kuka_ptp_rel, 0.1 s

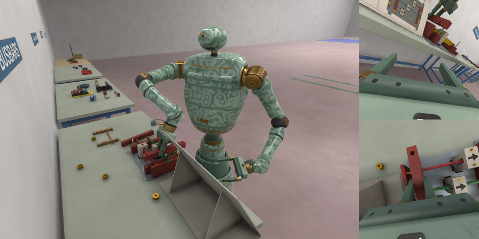R joints 94 11 -112 91 -146 93 87, 522 -59 961, 42 -20 -88, -44 -90 0, 23. L joints -18 31 -11 87 -55 59 -124, 327 206 825, 58 -81 -7, -76 -57 33, 110. Torso joints 389. Base. Camera 1147 492 1532, -75 -51 -43, -55 83 -2

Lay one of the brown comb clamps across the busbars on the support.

R: PTP_REL {A1 -0.44, A2 -0.01, A3 -0.12, A4 -0.22, A5 -0.29, A6 -0.27, A7 0.16}
R: GRIP(12.6)
